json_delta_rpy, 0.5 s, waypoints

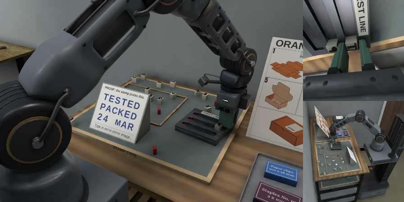R 542 -203 48, 0 0 -100, 100 -9 0, 24. Base. Camera -141 -353 469, 75 45 -47, 52 -86 0

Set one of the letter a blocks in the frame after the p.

{"arm": {"position": {"x": 46.1, "y": 18.0, "z": 30.3}, "rotation": {"roll": 0.0, "pitch": -0.1, "yaw": 2.3}, "grip": 0.31}}
